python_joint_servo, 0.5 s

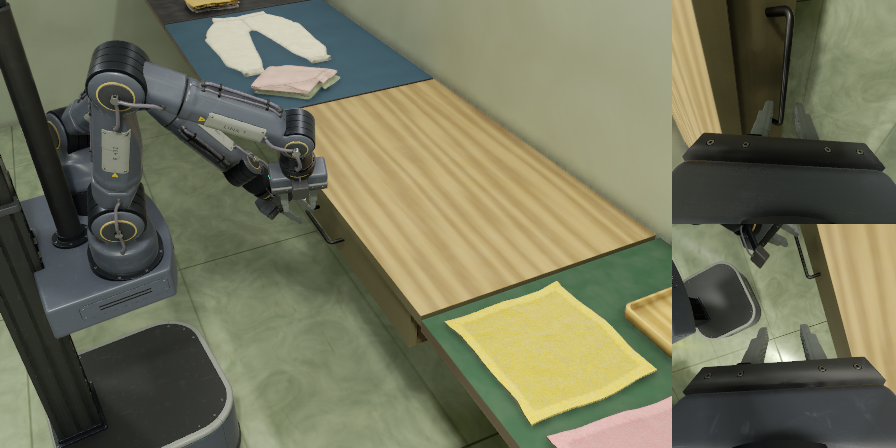R joints 15 8 -10 102 5 64 -98, 399 -334 268, 13 35 -93, 94 -34 0, 45. L joints -69 75 -38 97 -66 4 24, 507 -118 73, 63 -7 -77, -77 8 -64, 30. Torso joints 419. Base. Camera -72 -1370 1032, 38 71 -59, 87 -50 -4
right.servo_j([0.266, 0.132, -0.169, 1.782, 0.091, 1.116, -1.710])
right.gripper.move(0.045)
left.servo_j([-1.204, 1.317, -0.665, 1.686, -1.157, 0.070, 0.416])
left.gripper.move(0.030)
torso.move(0.419)
base.move(0.000, 0.000, 0.000)

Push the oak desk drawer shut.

right.servo_j([0.267, 0.132, -0.169, 1.781, 0.091, 1.116, -1.711])
left.servo_j([-0.830, 0.844, -0.051, 1.775, -0.845, 0.621, -0.163])
